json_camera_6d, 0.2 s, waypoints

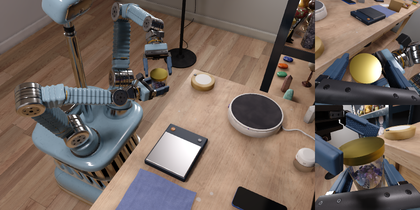R 14 -91 1346, 79 -28 54, 59 57 -57, 70. L 4 -136 1292, 10 95 -28, -99 8 -9, 88. Camera 1743, 1 -71 -70
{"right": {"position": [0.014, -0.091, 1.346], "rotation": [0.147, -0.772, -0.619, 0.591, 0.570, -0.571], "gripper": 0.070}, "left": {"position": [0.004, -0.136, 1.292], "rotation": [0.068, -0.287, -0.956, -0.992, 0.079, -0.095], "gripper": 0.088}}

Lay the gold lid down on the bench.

{"right": {"position": [0.013, -0.092, 1.346], "rotation": [0.145, -0.772, -0.619, 0.591, 0.569, -0.571], "gripper": 0.061}, "left": {"position": [0.005, -0.136, 1.293], "rotation": [0.068, -0.285, -0.956, -0.992, 0.080, -0.094], "gripper": 0.088}}
